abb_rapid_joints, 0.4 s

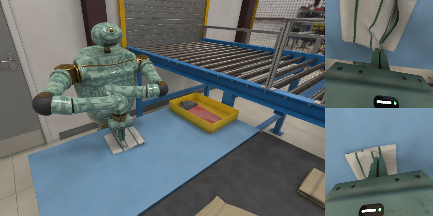R joints 97 33 -97 113 -128 99 55, 439 -112 69, 0 1 -100, -9 -100 -1, 3. L joints 86 -6 -91 107 -144 119 67, 299 -93 71, 0 2 -100, -10 -99 -2, 3. Torso joints 262. Base. Camera 1167 -438 655, -69 56 -46, 62 79 3
T_ROB_R: MoveAbsJ [96.6,33.5,-97.0,113.4,-127.5,99.1,55.4], vmax, fine, tool0;
T_ROB_R: g_MoveTo 3.0;
T_ROB_L: MoveAbsJ [85.9,-6.2,-91.0,107.3,-143.9,118.7,67.2], vmax, fine, tool0;
T_ROB_L: g_MoveTo 3.0;
Set_torso [262.3];
Set_base [0.0,0.0,0.0];

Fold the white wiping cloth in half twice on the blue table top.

T_ROB_R: MoveAbsJ [96.1,34.1,-97.7,113.6,-128.1,98.7,55.3], vmax, fine, tool0;
T_ROB_R: g_MoveTo 2.4;
T_ROB_L: MoveAbsJ [85.4,-6.5,-92.0,106.7,-143.8,116.2,68.5], vmax, fine, tool0;
T_ROB_L: g_MoveTo 5.5;
Set_torso [263.4];
